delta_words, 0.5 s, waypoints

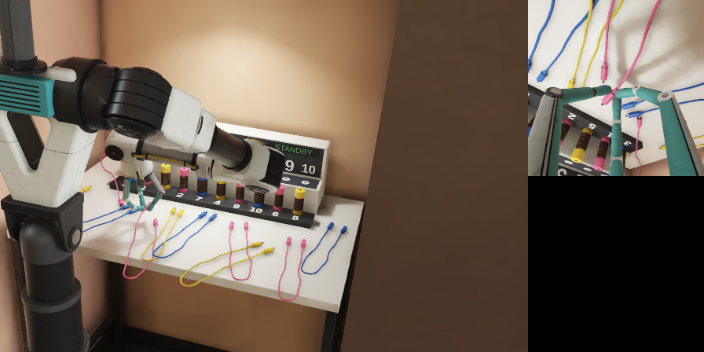R -282 809 1446, 5 95 31, -98 -1 19, 5, tips 0 -15 197, 3 3 195, -5 5 197. Base. Camera 864, 3 43 90, 100 -8 0

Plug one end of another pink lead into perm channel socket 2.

R left 2 up 94 away 30 tipaway 23 cw 53 tipleft 22 open 26t500526490i473483485m529481483
